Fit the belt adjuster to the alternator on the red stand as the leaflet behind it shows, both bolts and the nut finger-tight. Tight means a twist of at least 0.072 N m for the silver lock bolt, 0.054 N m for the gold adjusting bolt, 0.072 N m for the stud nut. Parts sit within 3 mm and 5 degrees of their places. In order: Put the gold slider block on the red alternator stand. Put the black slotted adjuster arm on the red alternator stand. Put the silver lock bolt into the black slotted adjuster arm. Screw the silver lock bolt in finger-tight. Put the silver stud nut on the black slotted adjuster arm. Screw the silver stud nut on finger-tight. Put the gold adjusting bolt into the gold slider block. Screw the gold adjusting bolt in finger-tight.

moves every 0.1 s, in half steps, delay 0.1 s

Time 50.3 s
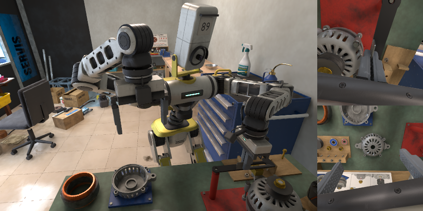C525 R490560347500600500594500535110e441536390 L571609358500600500489500599002e619564410

L500510500
L500508500
L500508500
L500506500
hold
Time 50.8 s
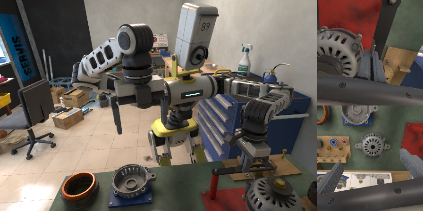C525 R490560347500600500594500535110e441536390 L571611358500600500489500599002e620566410

hold
L500502500500500500515
L500502500500500500513
hold
hold
L500486500
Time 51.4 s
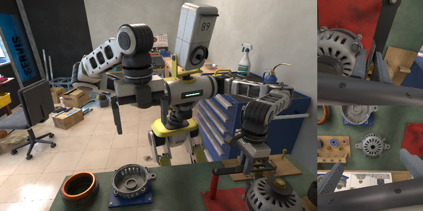C525 R490560347500600500594500535110e441536390 L571612358500600500489500599015e620566410

L500460500
L513450510500488500500
L535460525500468500503
L557480539500456500500e558484537
L572504547500454500500
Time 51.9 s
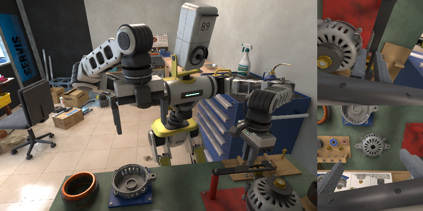C525 R490560347500600500594500535110e441536390 L574603361500600500478500598017e623562413

L578520552500454500500
L582526553502454501500
L581524555503454499503
L579522554503456499500
L576528551500454500500
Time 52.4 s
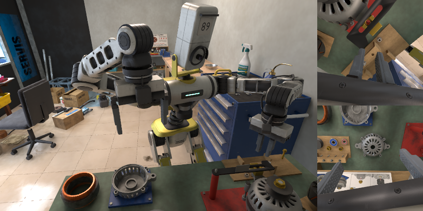C525 R490560347500600500594500535110e441536390 L595607375500600500438500579021e642564428

L573542548500450500500
L557552539502454501500
L534558523503460499500
L513548510501472498503
L503524503
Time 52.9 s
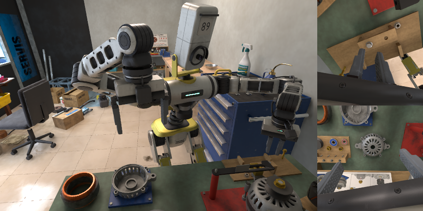C525 R490560347500600500594500535110e441536390 L612621386500600500410500543021e654571445

L502504501500498500500
hold
hold
hold
hold
L498522499
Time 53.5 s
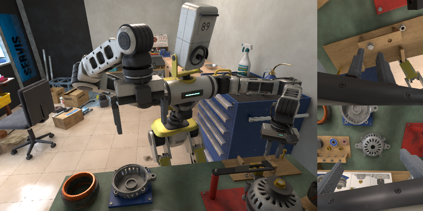C525 R490560347500600500594500535110e441536390 L612622387500600500409500541024e654571445

L498546499500502500500
L500548500e500510500
L500536500e500504500
L500518500e500504500
Le500504500
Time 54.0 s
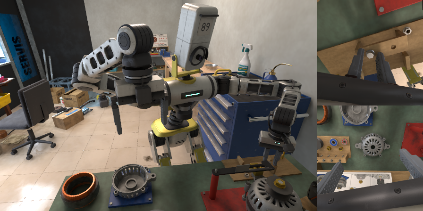C525 R490560347500600500594500535110e441536390 L612632386500600500409500541024e654574445

hold
L500500500500500500476
hold
hold
hold
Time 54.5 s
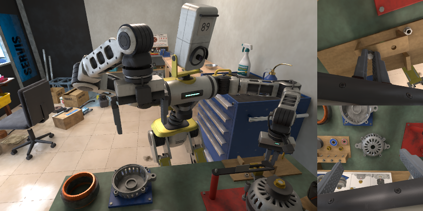C525 R490560347500600500594500535110e441536390 L612632386500600500409500541011e654574445

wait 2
L500476500
L500450500
L500436500
L497434497
L488426488500498500500
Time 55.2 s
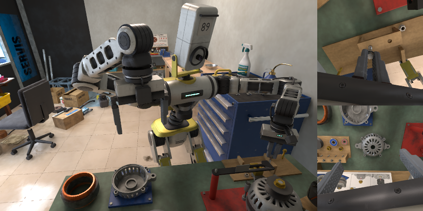C525 R490560347500600500594500535110e441536390 L612621386500600500409500541011e654571445

L474422479500496500500
L458430465500494500500
L446444454
L439458444500496500500
L434468440500496500500
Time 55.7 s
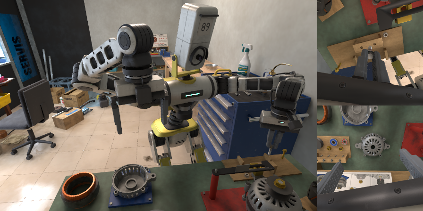C525 R490560347500600500594500535110e441536390 L602603377500600500408500538011e647562435

L431474441500496500500
L434482445498496499500
L449502455498496499500
L468520472
L486520486
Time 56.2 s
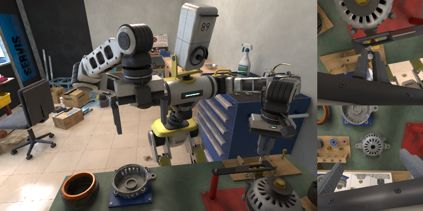C525 R490560347500600500594500535110e441536390 L585600363500600500406500535011e629559418

L497508497
hold
hold
L500500500500498500500
L500504500
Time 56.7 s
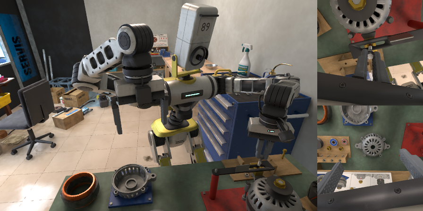C525 R490560347500600500594500535110e441536390 L585601362500600500406500534011e629559417

L500508500
L500512500
L502512501
L502510501
L500510500
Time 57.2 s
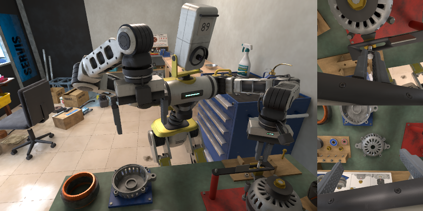C525 R490560347500600500594500535110e441536390 L585604362500600500406500534011e630561417

L500510500
L500510500
L500510500
L500512500
L500510500
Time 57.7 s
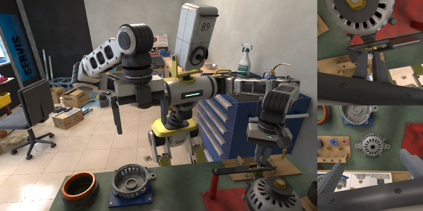C525 R490560347500600500594500535110e441536390 L585607362500600500406500534011e630562417

L500510500
L500510500
L500510500e500496500
L500508500
L500504500
